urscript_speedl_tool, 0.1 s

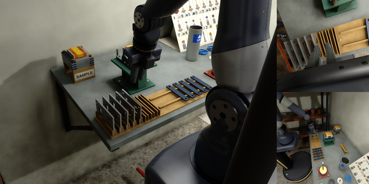R 1 430 694, -15 96 22, 83 0 56, 16. Base. Camera 566, 1 58 82, 100 -1 0

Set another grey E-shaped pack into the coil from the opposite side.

speedl(in_tool([-0.057, -0.058, 0.071, -0.04, 0.08, -0.01]), a=5)
rq_move(217)
set_base([0.000, 0.000, 0.00])
